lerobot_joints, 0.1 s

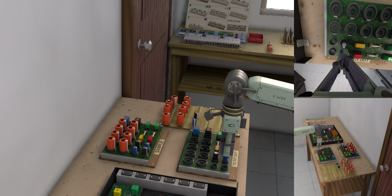R joints -46 102 84 87 79 96 -8, 782 14 61, 1 0 -100, -57 -82 -1, 0. Torso joints 567. Base. Camera 1544 940 809, -40 -81 -43, -90 44 3
{"j1.pos": -46.2, "j2.pos": 101.8, "j3.pos": 83.8, "j4.pos": 87.3, "j5.pos": 78.7, "j6.pos": 96.2, "j7.pos": -7.9, "grip.pos": 0, "t1.pos": 567.1, "forward.pos": 0.0, "left.pos": 0.0, "turn_left.pos": 0.0}

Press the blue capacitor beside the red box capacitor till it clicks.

{"j1.pos": -46.0, "j2.pos": 101.8, "j3.pos": 84.0, "j4.pos": 86.9, "j5.pos": 78.3, "j6.pos": 96.4, "j7.pos": -7.8, "grip.pos": 0, "t1.pos": 565.9, "forward.pos": 0.0, "left.pos": 0.1, "turn_left.pos": 0.0}
